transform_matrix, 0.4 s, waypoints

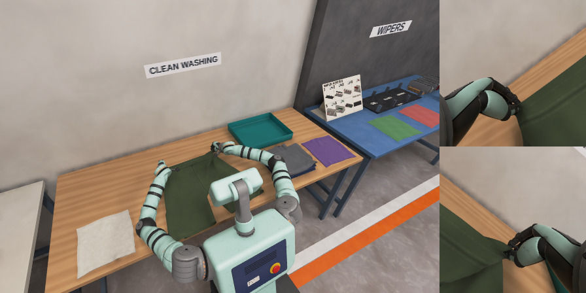R 783 -182 73, 34 17 -92, 94 -5 34, 0, tips 13 39 101, 19 46 105, 3 47 103. L 779 151 72, 35 -16 -92, -94 -7 -34, 0, tips 11 -39 102, 18 -45 105, 3 -46 104. Base. Camera -227 262 1064, 68 -33 -65, -45 -89 -2
right matrix: -0.008 0.939 0.344 0.783 0.984 -0.054 0.171 -0.182 0.179 0.339 -0.923 0.073; gripper: 0.000; thumb: 0.013 0.039 0.101; index: 0.019 0.046 0.105; middle: 0.003 0.047 0.103
left matrix: 0.011 -0.937 0.349 0.779 -0.985 -0.070 -0.157 0.151 0.172 -0.342 -0.924 0.072; gripper: 0.000; thumb: 0.011 -0.039 0.102; index: 0.018 -0.045 0.105; middle: 0.003 -0.046 0.104
base: 0.000 0.000 0.000

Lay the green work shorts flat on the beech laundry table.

right matrix: -0.009 0.937 0.349 0.782 0.984 -0.054 0.170 -0.181 0.178 0.345 -0.922 0.073; thumb: 0.017 0.061 0.089; index: 0.017 0.028 0.095; middle: 0.003 0.040 0.100
left matrix: 0.011 -0.934 0.356 0.778 -0.985 -0.071 -0.158 0.152 0.173 -0.349 -0.921 0.072; thumb: 0.017 -0.064 0.087; index: 0.016 -0.025 0.094; middle: 0.004 -0.036 0.099
base: 0.070 0.000 0.000
